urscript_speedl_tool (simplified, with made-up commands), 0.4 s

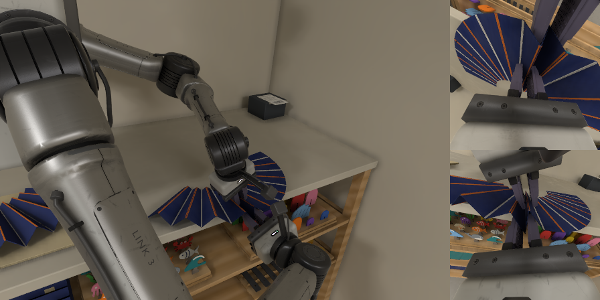R 94 469 578, -56 0 83, 77 -38 52, 13. L 60 444 629, 22 91 36, -73 39 -56, 13. Base. Camera 1315, 3 46 89, 100 -7 0

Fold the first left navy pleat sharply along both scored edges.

right: speedl(in_tool([0.005, -0.016, 0.001, -0.07, -0.03, 0.00]), a=5)
right: rq_move(237)
left: speedl(in_tool([-0.003, 0.011, -0.004, 0.02, 0.03, 0.07]), a=5)
left: rq_move(237)
set_base([0.000, 0.000, 0.000])
